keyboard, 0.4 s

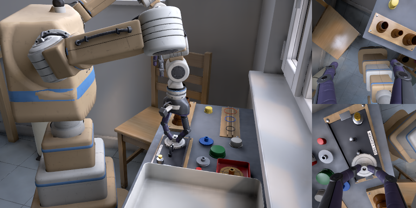R 62 503 798, 0 100 0, -81 0 58, 11, tips 0 -14 146, 0 14 147. L 9 389 1166, 0 100 0, 19 0 -98, 126, tips 0 75 146, 0 -74 147. Base. Camera 1311, 0 43 90, 100 0 0

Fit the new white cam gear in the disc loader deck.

R> r7 w1 z15 thumb 0 -8 0 index 0 8 0
